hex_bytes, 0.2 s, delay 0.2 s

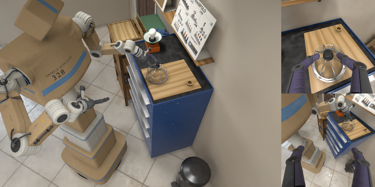R -266 886 653, 14 64 76, 99 -4 -15, 126, tips 0 -74 146, 0 74 147. L 76 1087 1090, 74 67 -1, -1 0 -100, 45, tips 0 31 146, 0 -31 147. Base. Camera 1227, -2 79 61, 100 3 0

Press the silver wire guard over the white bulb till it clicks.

800800800800800800000800800800800800800804802815800800800A39800800800800800800800800800
